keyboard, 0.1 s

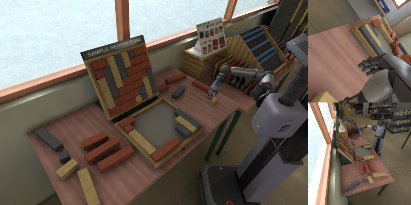R 477 826 1030, -1 100 0, -70 -1 -71, 74, tips 12 -4 104, 17 82 106, 3 83 105, -11 82 102. Base. Camera 1720, 4 66 75, 100 -6 0

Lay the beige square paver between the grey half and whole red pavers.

> d6 f2 w6
